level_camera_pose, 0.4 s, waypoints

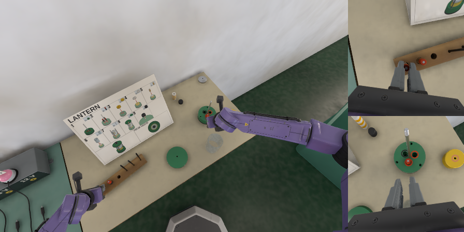R 161 703 346, -9 90 42, 98 0 21, 19. L -349 754 47, -7 94 33, 98 0 21, 13. Base. Camera 814, -3 88 47, 100 3 0
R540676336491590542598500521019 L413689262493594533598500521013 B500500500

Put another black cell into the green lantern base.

L424649267492594534598500522000
